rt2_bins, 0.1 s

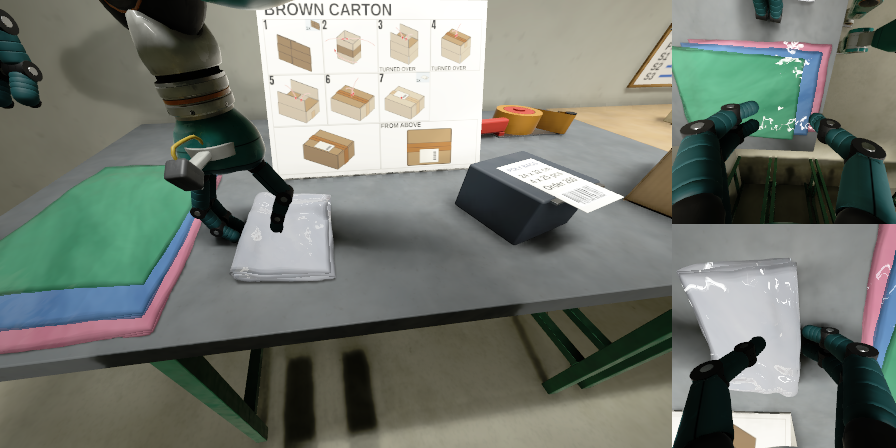R 450 70 23, -1 -10 -99, 9 99 -10, 40, tips 0 -29 146, 12 28 147, -12 28 147. L 424 247 191, 0 1 -100, -100 0 0, 55, tips 0 37 145, 12 -35 146, -12 -36 146. Base. Head -7 40. Camera 192 -10 234, 76 -9 -65, -12 -99 0

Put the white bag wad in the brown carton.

0 128 128 126 128 128 128 174 128 128 128 128 128 128 128 128 128 128 128 128 128 128 128 142 128 128 128 128 128 128 128 128 128 128 128 128 128 128
